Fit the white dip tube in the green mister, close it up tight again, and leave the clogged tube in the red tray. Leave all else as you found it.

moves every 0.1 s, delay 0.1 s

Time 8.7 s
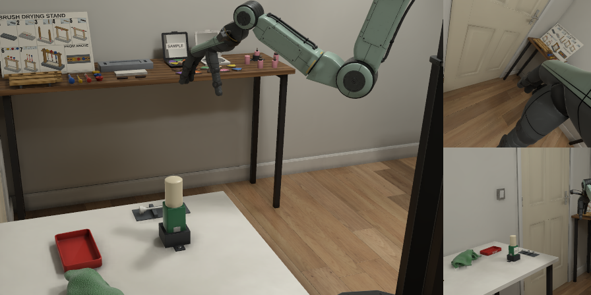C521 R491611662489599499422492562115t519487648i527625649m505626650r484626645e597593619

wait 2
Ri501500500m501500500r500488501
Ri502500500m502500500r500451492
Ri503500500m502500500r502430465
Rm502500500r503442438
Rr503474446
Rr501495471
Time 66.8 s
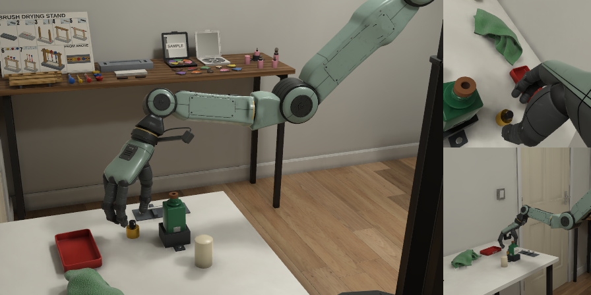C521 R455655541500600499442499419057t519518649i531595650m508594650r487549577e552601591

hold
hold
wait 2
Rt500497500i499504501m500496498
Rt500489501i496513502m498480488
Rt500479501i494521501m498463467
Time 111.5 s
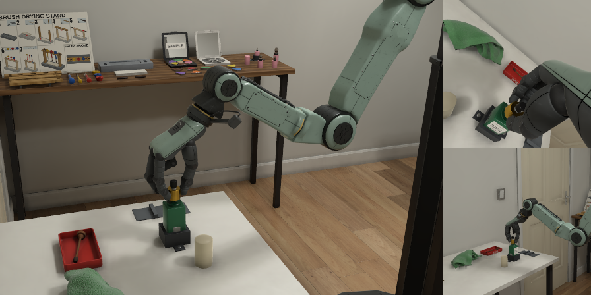C521 R480639538501600499405500468021t518536649i531576650m508575649r487551568e576618588

R499500499501538500500
R499500499501538500500
R499500499501539500500
R499500499501540500500
R499500499501541500500
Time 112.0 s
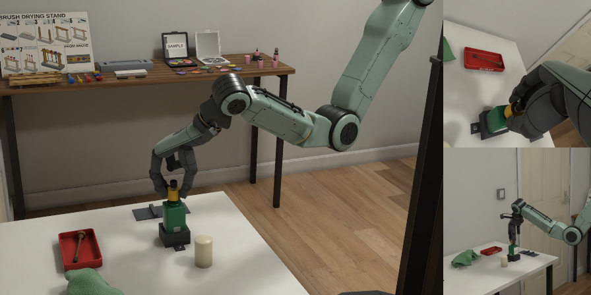C521 R480639538500600499408501539021t518536649i531576650m508575649r487551567e576614578

R499500499501541500500
R499500500501541499500
R499499500501532499500
R499499500501516500500
R499499500501504500500
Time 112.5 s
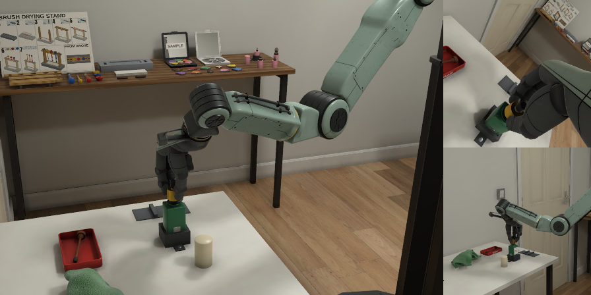C521 R480639538500600499452500588021t518536649i531576650m508575649r487551567e565602565

hold
hold
R499499500500497499500t502510498i499496499m500496499
R500499500500495500500t500501500i500500501m500499500
R500500501500493500500t500499500i500501500m500501500
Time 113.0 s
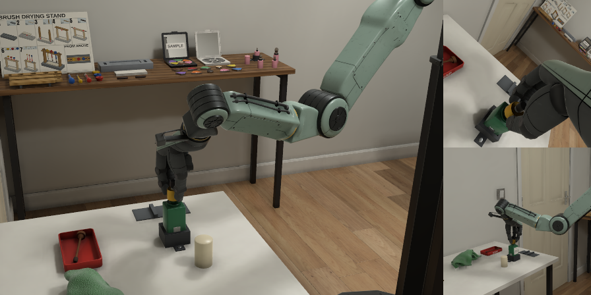C521 R480639538500600500451500587022t518535649i530577650m508576650r487551567e565601565

R499500500500488500500
R499500500500476500500t500500499i500501499m500501499
R500500500500465500500t500500499m500501500
R501500501500460500500t500497500i500503500m500504500
R501500501500459500500t499497500
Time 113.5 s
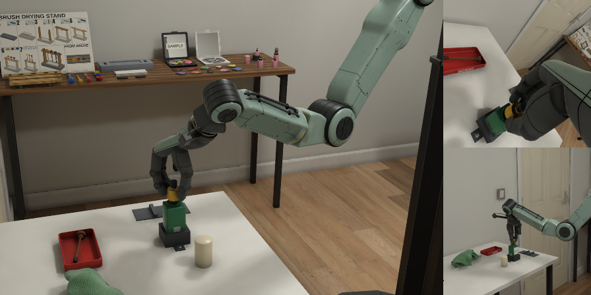C521 R480639538500600500419500558026t519533648i531578650m507578650r487551567e571609571

R500500500500460500500r500500501
R500500500499461501500t500499500r500498506
R500500500499462500500t501500500r500497508
R500500500499463500500t501501500r500497508
R500500500499463500500t501501500i500501500m501500500r500499506
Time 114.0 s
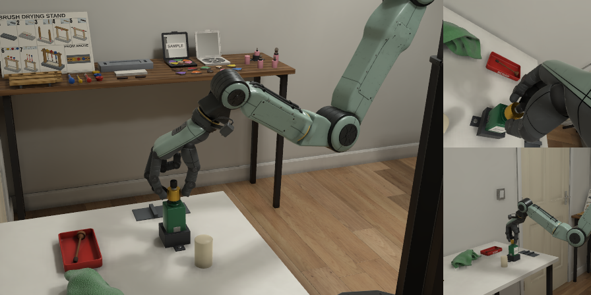C521 R480639538500600501401500488031t518530649i531580650m508581650r487549574e577617583

R500501501499463500500r500500504
R499500501499462500500
R499500500499462499500
R500500500499462499500r500500501
R500500500499462499500
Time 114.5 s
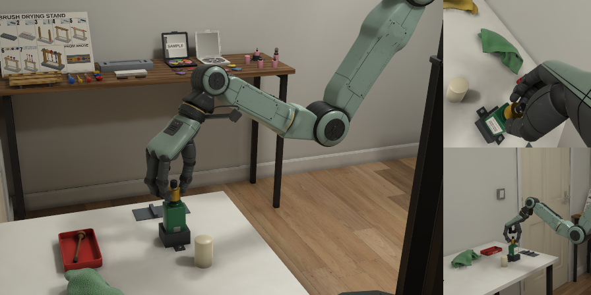C521 R480639538500600501433500426031t519531649i531581650m508581650r487548579e572616590

R500500500500461499500
R499500500500460499500
R500500500499460499500
R500499500499460499500
R500499500500462499500
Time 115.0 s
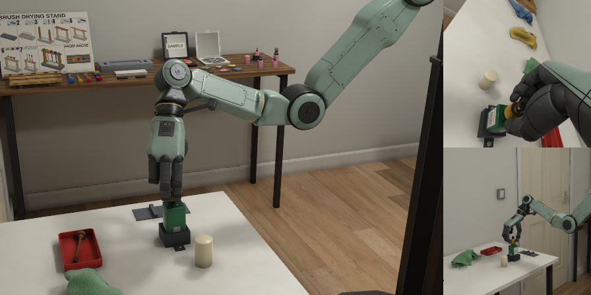C521 R480639538499600500502500400031t519531649i531581650m509581650r487548580e556605591

R500499500500465499500
R501499500500468500500
R500499500500472500500
R500500500501477500500
R500499500501481500500
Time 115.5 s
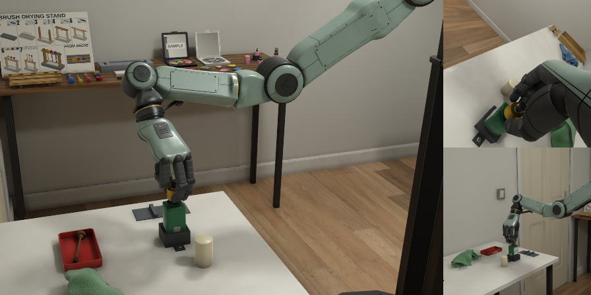C521 R480639538500600500559500419031t519531649i531581650m509581650r487548580e541587585

R500500500500482500500
R500499500500483500500
R500499500500489500500
hold
hold
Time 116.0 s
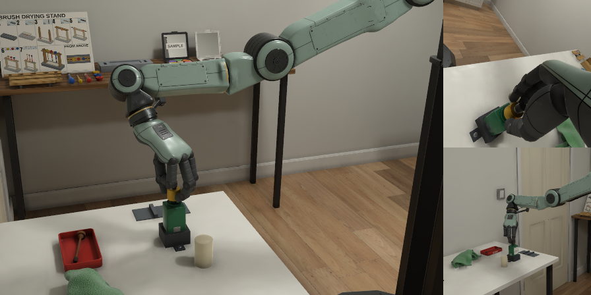C521 R480639538500600500579500438031t519531649i531581650m509581650r487548580e533571580

R500500500500500500500
R500500500
hold
Rt500501500i500499500m500499500
R500500500500502500500t500505500i500496500m500495500
R500500500500505500500i500496500
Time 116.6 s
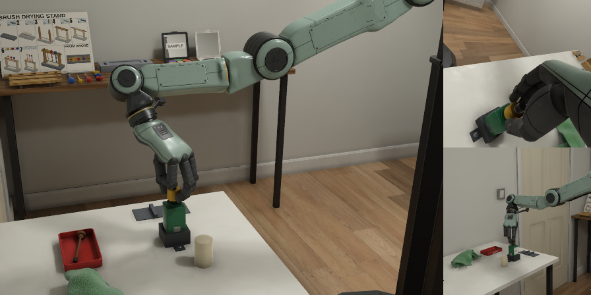C521 R480639538500600500579500438031t519531649i531581650m508581650r487548580e533571580

R500500500500508500500t501500500i500495500m500495500
R501500500500510500500i500495500m500495500
R500500500500516500500t501502500i500501500m499500500
R500501500500522500500t501509498i500499499m499498499r500500499
R500501501500525500500t501516496i499496498m499496497r500500496
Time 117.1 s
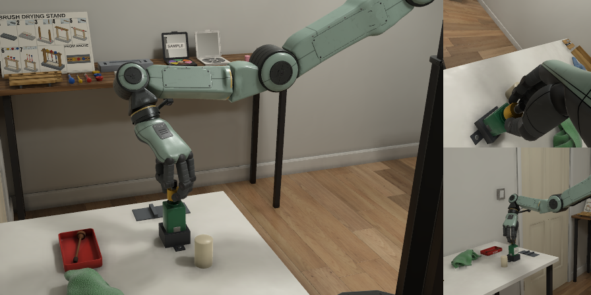C521 R480639537500600500566500425025t519532649i531576650m508575650r487548580e537580583

R501500501500527500500t502519495i499492498m500492497
R501500500500531500500r500500496
R501500499500534500500i499492498r500500497
R501500499500537500500r500500497
R501500500499539500500r500501497
